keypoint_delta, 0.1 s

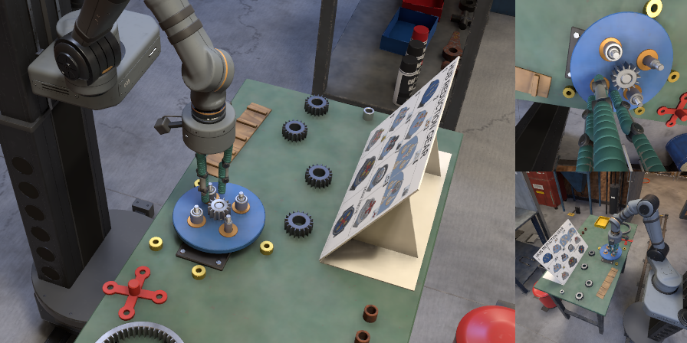R -61 1062 1045, 0 100 0, 61 0 -80, 32. Base. Camera 1135, 2 70 72, 100 -3 0

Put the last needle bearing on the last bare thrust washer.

R503463504501500501499500500 B500500500
